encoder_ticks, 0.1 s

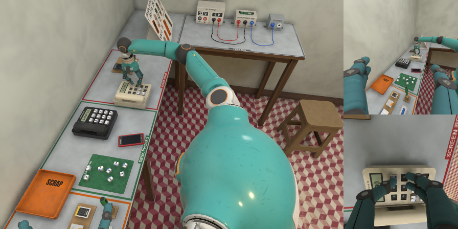R joints 87 76 -59 64 -90 95 -2, 560 -479 59, -8 -2 -100, -98 -18 8, 18, tips 0 -17 144, 12 18 147, -12 18 146. L joints 42 63 63 129 -60 87 -91, 325 287 421, 57 -81 -17, -82 -55 -14, 126, tips 0 75 145, 12 -74 147, -12 -74 147. Torso joints 412. Base. Camera 103 334 879, 18 -61 -77, -96 -29 0
3033,2915,1375,2776,1024,3124,2021,18,0,-17,144,12,18,147,-12,18,146,2525,2770,2761,3514,1369,3039,1014,126,0,75,145,12,-74,147,-12,-74,147,412,0,0,2048

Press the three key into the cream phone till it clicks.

3028,2910,1372,2770,1024,3121,2018,21,0,-21,146,12,18,147,-12,18,146,2526,2773,2758,3514,1368,3037,1015,126,0,75,145,12,-74,147,-12,-74,147,412,0,0,2048
